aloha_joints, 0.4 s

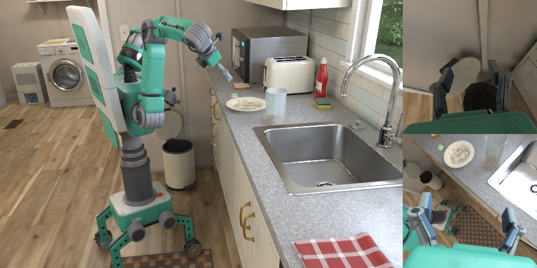R joints 170 -7 -88 99 49 -108 94, 231 -515 1202, 58 35 -73, 17 -93 -32, 116. L joints 93 68 58 105 23 81 117, 532 622 687, 46 72 -52, 84 -54 0, 66. Torso joints 124. Base. Camera -443 -1605 1525, 43 80 -42, 87 -49 -4
[1.630, 1.183, 1.008, 1.841, 0.403, 1.418, 2.050, 0.57, 2.960, -0.123, -1.535, 1.734, 0.859, -1.892, 1.641, 1.00, 0.124, 0.000, 0.000, 0.000]

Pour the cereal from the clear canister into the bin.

[1.751, 1.180, 1.085, 1.948, 0.467, 1.434, 1.849, 0.98, 2.960, -0.123, -1.535, 1.734, 0.859, -1.892, 1.641, 1.00, 0.124, 0.000, 0.000, 0.000]
